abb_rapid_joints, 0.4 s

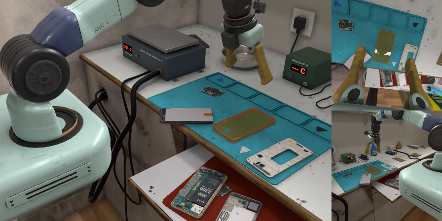R joints 2 55 49 0 57 1, 533 -17 931, 33 -2 -94, -5 -100 0, 100. Torso joints 702. Camera -74 -507 1283, 51 68 -52, 80 -60 -1
MoveAbsJ [1.9,55.1,48.9,-0.4,56.7,1.0], vmax, fine, tool0;
g_MoveTo 100.0;
Set_torso [702.0];

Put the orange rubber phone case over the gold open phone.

MoveAbsJ [1.6,57.3,45.3,-0.3,57.3,1.3], vmax, fine, tool0;
